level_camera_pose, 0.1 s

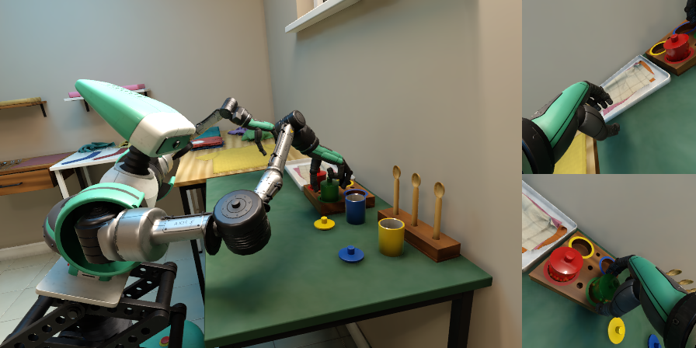R 161 334 836, 0 100 1, 99 0 17, 63, tips 15 8 124, 24 85 125, 6 86 125, -10 41 62, -21 39 57. L 8 287 1138, 18 98 2, -98 18 -11, 41, tips 14 -19 124, 21 -75 125, 4 -75 126, -13 -75 122, -28 -77 109. Base. Camera 1189, -4 31 95, 99 11 0
R540584459500600501599500517063t500500500i500500500m500500500r500500500l500500500 L502572535518598502402518489041t500500500i500500500m500500500r500500500l500500500 B500500500

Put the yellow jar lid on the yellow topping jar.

Rt500499500r500500503l500500502 Lm500501500l500501500
